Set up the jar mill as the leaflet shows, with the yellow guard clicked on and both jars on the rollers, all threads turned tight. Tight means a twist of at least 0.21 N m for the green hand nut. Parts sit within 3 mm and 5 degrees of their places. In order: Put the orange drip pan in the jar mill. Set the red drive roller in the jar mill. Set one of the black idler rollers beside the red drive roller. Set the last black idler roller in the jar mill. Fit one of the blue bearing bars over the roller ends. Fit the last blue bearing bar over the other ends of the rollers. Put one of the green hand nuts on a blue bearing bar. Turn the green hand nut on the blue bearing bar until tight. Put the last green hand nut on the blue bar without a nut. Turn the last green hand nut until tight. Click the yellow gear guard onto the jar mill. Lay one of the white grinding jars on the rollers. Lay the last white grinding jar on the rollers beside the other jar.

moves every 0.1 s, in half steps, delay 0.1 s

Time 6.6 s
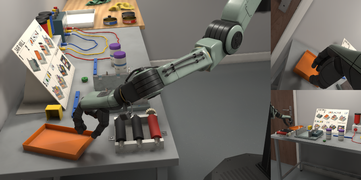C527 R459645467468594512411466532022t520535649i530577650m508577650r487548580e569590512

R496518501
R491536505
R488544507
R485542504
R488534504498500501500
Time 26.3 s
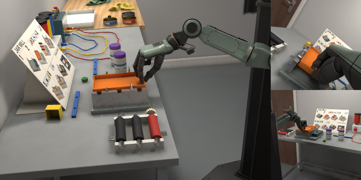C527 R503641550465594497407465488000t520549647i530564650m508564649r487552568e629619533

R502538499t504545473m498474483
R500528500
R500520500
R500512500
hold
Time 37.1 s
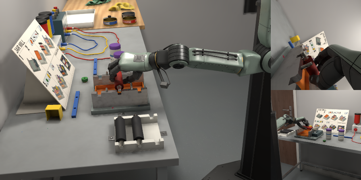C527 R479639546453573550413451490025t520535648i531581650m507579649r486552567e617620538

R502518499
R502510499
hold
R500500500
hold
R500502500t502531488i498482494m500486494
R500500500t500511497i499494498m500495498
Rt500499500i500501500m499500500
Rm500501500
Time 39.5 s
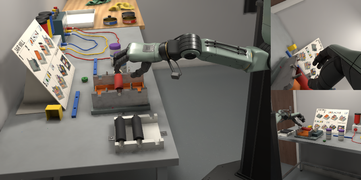C527 R488624536447572545416447488045t520524649i531588650m508588650r486549579e623620541

R537484405482488504500
R533510400476488499500
R529532404470486491500
R524546410466484483500
R518554420463484476500
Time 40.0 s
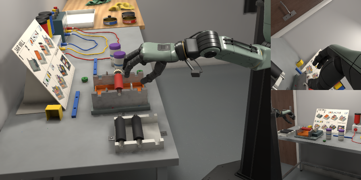C527 R497622509443578523418443489045t520524649i531588650m508588650r486549579e626619545

R513558429462484471500
R507558441465484472500
R504556451469484476500
R502546463478490485500
R501534476488494491500
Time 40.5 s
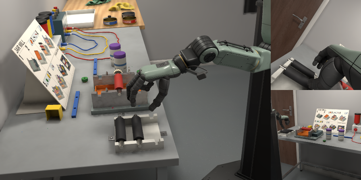C527 R502637489462592489408461492045t520524649i531588650m508588650r486549580e623620543

R500518487
hold
hold
hold
R490520497
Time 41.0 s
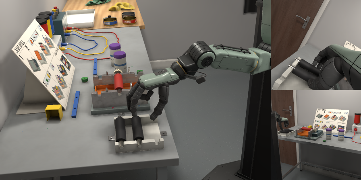C527 R502642486466592483407464491045t520524649i531588650m508588650r486549580e623620543

R482538496499500498500
R479546493
R481546492
R487536493
R492524496
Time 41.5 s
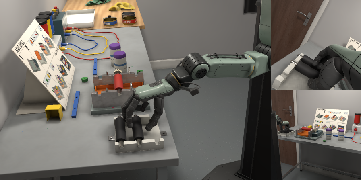C527 R497653484466593483407465492045t520524649i531588650m508588650r486549580e620620541

R496514498
hold
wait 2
R500498500t500504500i500496500m500497500
Rt500507500i500493500m500493500
Rt500510500i500490500m500491500
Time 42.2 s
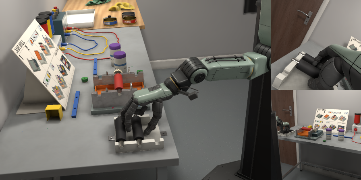C527 R497655484466593483407464492043t520525649i531587650m508587650r486549580e619620541

Rt500510500i500495500m500490500
Rt499500500i500499500m501500500
R502502499t501519494i499490497m500492496r500500499
Rt504539484i497480493m499483491r500500496
Rt507551474i496473489m498475488
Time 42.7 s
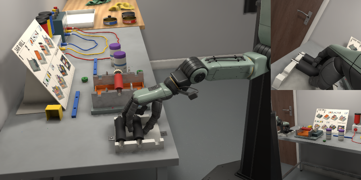C527 R497655484466592483407464492029t520532649i531580650m509581650r486549579e619620541

Rt507550475r500500496
Rt507550475i497471489m499474488r500500497
R498496501r500500497
R498480501r500501497
R500456503t506548477i497473490m499475489r500501497
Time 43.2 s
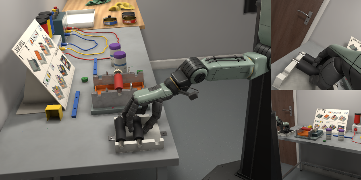C527 R497655484466593483407465491027t519534648i530580650m508580649r486549573e619620541

R500430513t506546479i498474491m499477490r500501497
R502414529t506544480i498475491r500501497
R501410553500498503500t505542481i497476492m498478491
R501416576498500504500t505540483i496478493m498479492r500501498
R503426592499500506500t505539484i497479493m498480492r500501499
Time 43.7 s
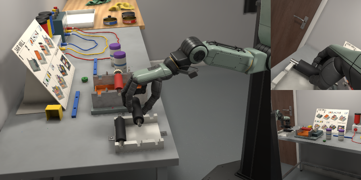C527 R497636490465592482407464491027t519534648i531579650m509580649r486550569e620620540

R504436599501500507500t505538485m499481492
R504450599499502508500t505536486i498480493
R503464597499502506500t504535486m499482492
R503474594499502506500t504534487i498481494m499483493
R502484593501502507500
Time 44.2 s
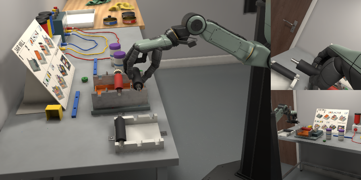C527 R498621517460590481410458492027t520533649i531579650m508580650r486551568e625620538

R502494593501502507500t505537485i497480493m499482492
R503512594501500507500t505538484m499481492
R502526590499500506500
R502534567500502503500t505540484i497479493m498480492
R501538543501502502500t505541483
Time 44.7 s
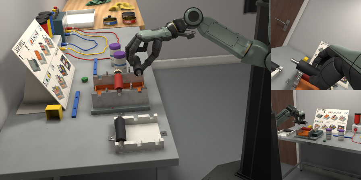C527 R498622542454587480413452492027t520533648i531579650m509580649r486551568e625619534

R501540524
R501540514
R502538509
R502534506
R501520502
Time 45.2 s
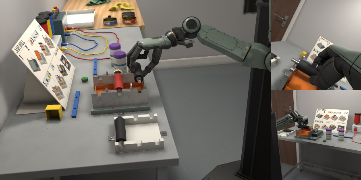C527 R498633549454586481413451493027t520533648i530579650m507579650r486551568e626619532

hold
R500498500
hold
hold
hold
R500506500500498500500
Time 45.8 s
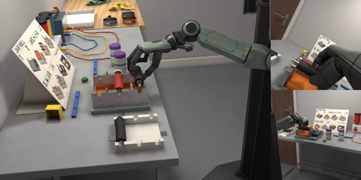C527 R498635550454587481413452493027t520533648i530579650m507579650r486551568e626619532

R499516498501496502500
R499520498501496502500t505540484
R500520500
R503520500
R503518500
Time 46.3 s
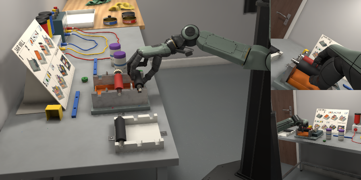C527 R498640550454586480413451490027t520533648i530579650m507579650r486551568e626619532

R500510500
R502504499
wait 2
Rt503530490i498484495m500486494
Rt501511498i499494499m500495499
Rt500499500i500501500m499500500
R501500502m500501500
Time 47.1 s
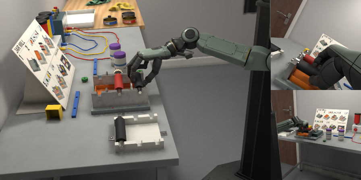C527 R498642550453586481413451490029t520532649i530580650m507580650r486551568e627619532

Ri500501500
Rt500500499m500500499
R500500500t500498500i500502500m500502500
Rt500493500i500506500m500506500r500499503
Rt500492500i500508499m500508500r500498507
Rt500495500i500504500m501505500r500497508
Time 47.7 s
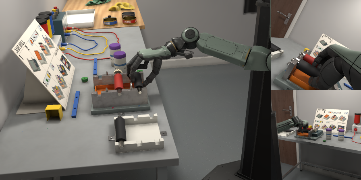C527 R498642550454586480413451490036t520529649i530584650m507584650r486551568e627619532

Rt500499500m501501500r500498507
Ri500499500r500499505
Rm500499500r500500503
hold
hold
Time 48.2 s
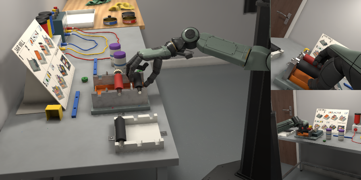C527 R498642550454586480413451490045t520524649i530588650m508588650r486548579e627619532

Rr500500501
R504492502
R514476504
R521460507502500499500
R522446505503498498500
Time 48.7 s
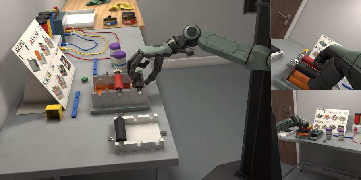C527 R500639550454586481413451490045t520524649i530588650m508588650r486548580e627619531

R519444495511498491500
R512448480523500487500
R507458469530502487500
R502470463533504487500
R498480458531504488500
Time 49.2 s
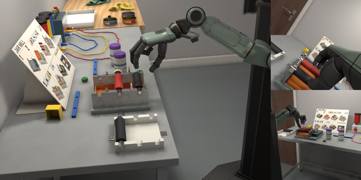C527 R504626547462592498409462483045t520524649i530588650m508588650r486548580e627619533

R495486458528502491500
R495492458528502493500
R494496454529502495500
R493498452529502498500
R492502451527502499500
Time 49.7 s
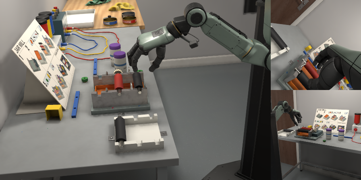C527 R503623536469592525406475477045t520524649i530588650m508588650r486548580e623620538

R492506448528502501500
R491510443528504503500
R489514437525504506500
R487516431523502510500
R484522418520502515500
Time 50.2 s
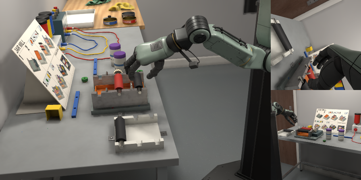C527 R500625521468581549406478474045t520524649i530588650m508588650r486548580e616620539

R480528404513504520500
R477534396508504519500
R474538396501504517500
R471540398497508510500
R471540401496514498500
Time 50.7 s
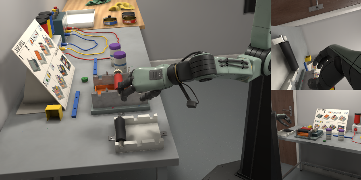C527 R494634494458570558409465477045t520524649i530588650m508588650r486548580e607620532

R472538415499518493500
R475534433507520489500
R481530446509518488500
R485526458507512492500
R488524471506506498500
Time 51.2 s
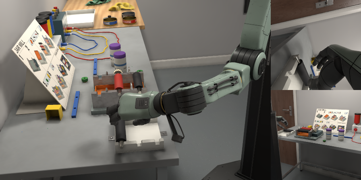C527 R487643474473569567404472491045t520524649i530588650m508588650r486548580e589613509

R493514485
hold
R500500500
hold
R500502503
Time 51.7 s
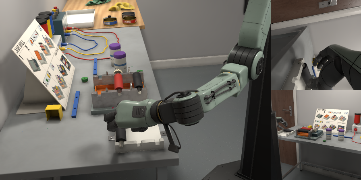C527 R486646471475568569404472492045t520524649i530588650m508588650r486548580e585610503

R496514514500498500500
R491528527
R487536536
R487536536
R489528529
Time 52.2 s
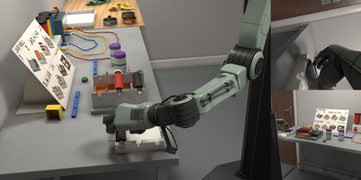C527 R484652477474568569404472491045t520524649i530588650m508588650r486548580e586611507

R495520519
R497510510
hold
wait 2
R500498500t500503500i500497500m500496500
Rt500507500i500493500m500493500
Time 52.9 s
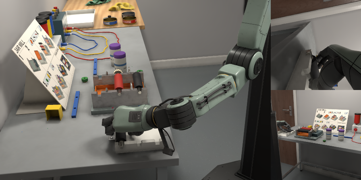C527 R483656481474568569404472491045t520524649i530588650m508588650r486548580e586612509

Rt500509500i500490500m500490500
Rt499510500i500490500m500495500
Rt499503500i501500500m500499500
Rt500507498i500495498m500494498r500500499
Rt503528491i498484495m499484494r500500497
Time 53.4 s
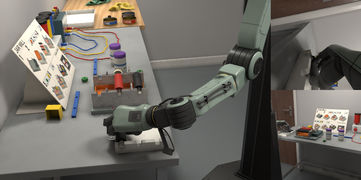C527 R483655481474568569404472491029t519532649i531581651m508581650r486548580e586612509

Rt506545480i496474491m499476489r500500496
Rt507550475i496472489m498474487r500500496
Rt507551474i496471489m498473487r500500496
R500496500r500500497
R500478500t507549475m502475488r500501497
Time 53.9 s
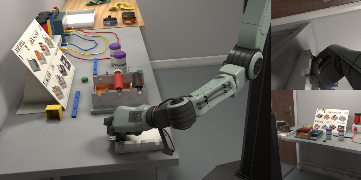C527 R483656481474568569404472491025t519535648i530579650m504578649r486548575e586612509

R501456504498500501500t507546478i498473491m505477490r500501497
R498434514498494507500t505542481i499474491m505480491r500501497
R494420528500488510500t503538483i498476491m502481491r500501497
R486420554503482513500t501534487i497479493m500482492r500501497
R477428577506478513500t501530489i497481494m500484493r500501498
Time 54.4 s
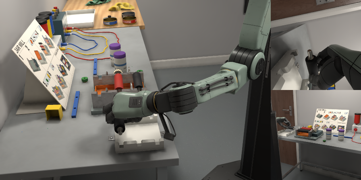C527 R482642484468567567406469486025t521535648i532580650m508578650r486550570e590614514

R467440594511484504500t501528490i497482495m500486494r500502499
R462450601515494493500t501527491i497483495
R458462602513500484500i497484495m500487495
R458472605512504480500t501529490i497483494m500486494
R457480607511506476500t501531489i497482494m500485494
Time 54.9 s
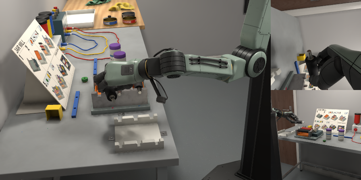C527 R472627509461562568408472473026t521534648i531579650m508577650r486552568e593617525

R454490607507510469500t501533488i497481494m499484493
R455506601500518464500t502536486i497480493m499483492
R458520589496524462500
R469530565495520471500
R481530538494514482500
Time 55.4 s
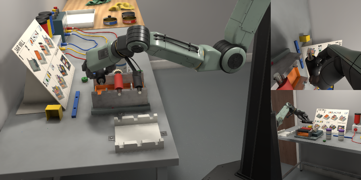C527 R461627538491567573401503485025t520534648i532579650m507577650r486552568e574612526

R495520517494508492500
R500506503497504500500
R502502499
hold
R500500500
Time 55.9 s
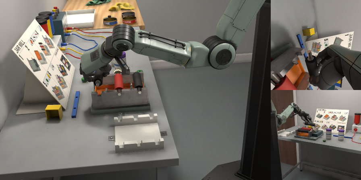C527 R459632544502570571401510492025t520534648i532579650m507577650r486552568e568609527

R500502500
hold
R500502500
R500510503
R499516506
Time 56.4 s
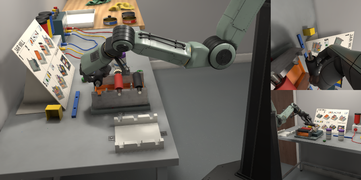C527 R459633544502570571401510492025t520534648i532579650m507577650r486552568e568609527

R500510503
R500502500
hold
hold
R503508498506496501500
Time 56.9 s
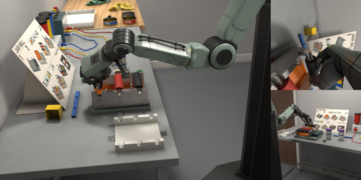C527 R459636545502570571401510492025t520534648i532579650m507577650r486552568e569609528

R506518498510494500500
R506522498507496499500
R502518499t503536486i496479493m500483493
R500520500
R500518500
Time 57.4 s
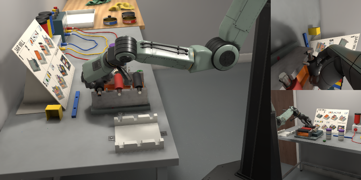C527 R459640544500567575401511490025t520534648i531579650m507577650r486552568e571610528

R500510500
hold
Rt503535487
hold
Rt502526491i497484495m500487495
Rt501509498i499495499m500496499
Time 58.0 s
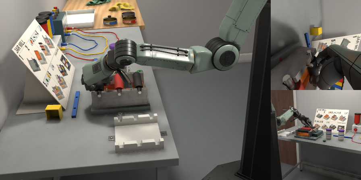C527 R459642544500567575401511490025t520534648i531579650m508577650r486552568e571610528

Rt500499500i500501500m500501500
hold
Rm500501500
R500502500t500499500i500500499
Rt500497500i500502500m500503500
Rt500494500i500506500m500507500r500498503
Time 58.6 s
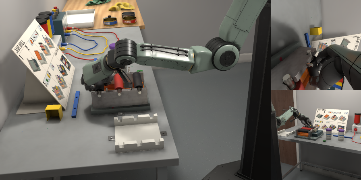C527 R459642544500567575401511490030t520532648i531582650m507580650r486552568e571610528

Rt500492500i499507500m501510499r500499506
Rt500495500i499504499m501506499r500499506
Ri500501500m500502500r500499507
R501494494t500505500i500496500m500496500r500498507
R501482482t500509500i500492500m500492500
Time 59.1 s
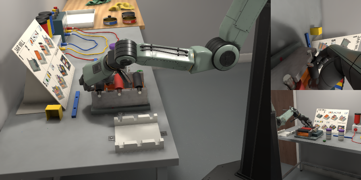C527 R459643544500567574401511490045t520524648i531588650m508589650r486550575e571610528

R496470475501500502500t500511500i500490500m500490500
R483458488502498503500t500511500i500489500m500489500
R467454510503496510500t500501500i500498500m500499500
R450460547504498525500t501516495i499491497m500492496r500500498
R441474574504506538500t499499500i500499500m500499500r500499500
